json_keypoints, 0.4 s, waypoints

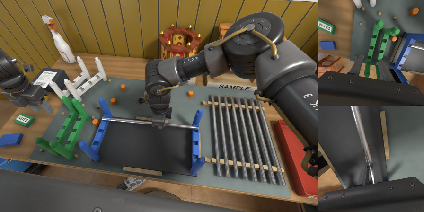R 448 53 121, 0 -4 -100, 100 2 0, 13. L 384 500 229, 0 1 -100, 1 -100 -1, 43. Base. Head 9 54. Camera 122 12 717, 58 9 -81, 15 -99 0
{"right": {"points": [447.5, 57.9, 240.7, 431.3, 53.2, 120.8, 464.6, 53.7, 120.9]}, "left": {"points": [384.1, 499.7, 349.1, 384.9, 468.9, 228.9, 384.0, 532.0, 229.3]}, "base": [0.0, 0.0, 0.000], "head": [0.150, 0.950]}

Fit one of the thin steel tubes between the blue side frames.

{"right": {"points": [447.3, 58.3, 212.9, 437.8, 53.9, 92.9, 457.8, 54.2, 93.0]}, "left": {"points": [384.2, 499.1, 349.5, 385.0, 468.4, 229.3, 384.0, 531.5, 229.7]}}
